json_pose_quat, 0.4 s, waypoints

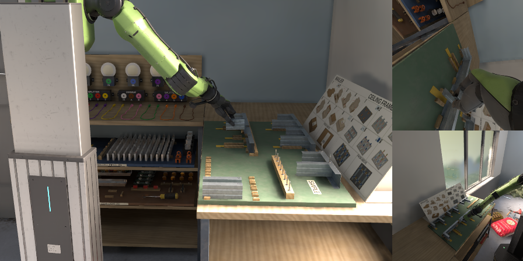R 412 -564 90, -16 -63 -76, 99 -13 -10, 0, tips 15 40 124, 23 51 126, 6 52 125, -10 43 56. Base. Camera -1393 -674 579, 95 14 -28, 15 -99 0
{"arm": {"position": [0.412, -0.564, 0.090], "rotation": [0.189, 0.693, 0.633, -0.289], "gripper": 0.000, "thumb": [0.015, 0.040, 0.124], "index": [0.023, 0.051, 0.126], "middle": [0.006, 0.052, 0.125], "ring": [-0.010, 0.043, 0.056]}, "base": [0.000, 0.000, 0.000]}

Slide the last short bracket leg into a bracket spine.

{"arm": {"position": [0.413, -0.564, 0.055], "rotation": [0.177, 0.686, 0.644, -0.287], "thumb": [0.019, 0.062, 0.114], "index": [0.020, 0.039, 0.121], "middle": [0.006, 0.046, 0.122]}}
